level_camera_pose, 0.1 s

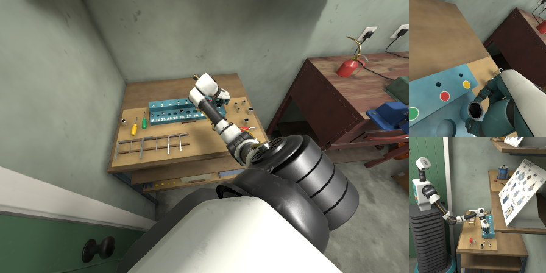R 77 591 617, -1 100 1, 78 0 63, 16, tips 15 25 124, 15 67 126, 7 45 63, -11 43 56, -22 42 51. Base. Head -43 55. Camera 658, 0 82 57, 100 0 0
R519648404499600501578500563016t500500500i500500500m500500500r500500500l500500500 B500500500 E500500

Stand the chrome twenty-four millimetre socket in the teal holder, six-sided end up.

R519648404499600501578500563001t500506498i501493498m500499501 E500499
